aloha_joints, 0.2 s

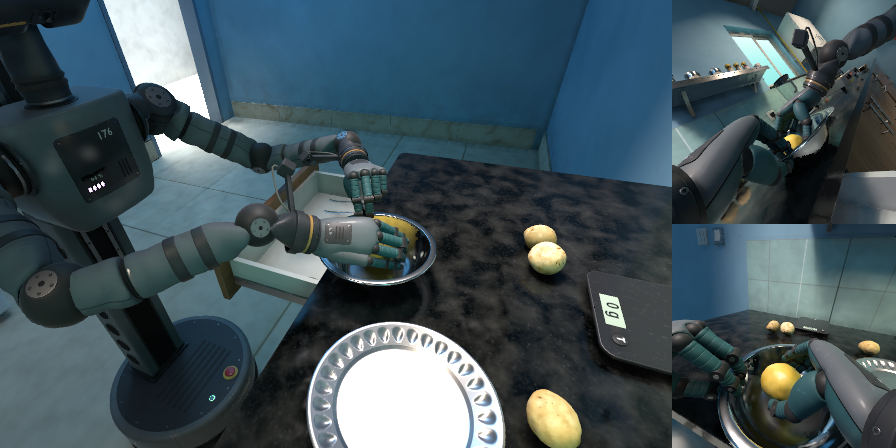R joints 72 15 -70 70 -137 35 -115, 633 87 176, 22 60 -76, 94 6 33, 60, tips 15 14 124, 21 95 127, 4 83 126, -12 85 122, -28 90 109. L joints 42 32 -14 71 105 -60 -63, 587 142 185, 40 -60 -69, -38 57 -72, 0, tips 14 -38 124, 24 -52 125, 6 -52 126, -10 -43 56, -22 -42 50. Torso joints 582. Camera 769 -365 571, -35 73 -59, 92 40 -5
[0.742, 0.553, -0.246, 1.245, 1.827, -1.042, -1.103, 0.00, 0.014, -0.038, 0.124, 0.024, -0.052, 0.125, 0.006, -0.052, 0.126, -0.010, -0.043, 0.056, -0.022, -0.042, 0.050, 1.250, 0.254, -1.221, 1.216, -2.397, 0.612, -2.005, 0.63, 0.015, 0.014, 0.124, 0.021, 0.095, 0.127, 0.004, 0.083, 0.126, -0.012, 0.085, 0.122, -0.028, 0.090, 0.109, 0.582]

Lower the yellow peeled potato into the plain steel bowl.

[0.741, 0.552, -0.245, 1.244, 1.827, -1.041, -1.105, 0.00, 0.015, -0.046, 0.121, 0.022, -0.047, 0.123, 0.005, -0.044, 0.121, -0.010, -0.042, 0.056, -0.022, -0.042, 0.050, 1.248, 0.254, -1.222, 1.216, -2.399, 0.610, -2.004, 0.47, 0.015, 0.022, 0.123, 0.021, 0.095, 0.127, 0.005, 0.076, 0.124, -0.012, 0.086, 0.122, -0.028, 0.090, 0.109, 0.582]
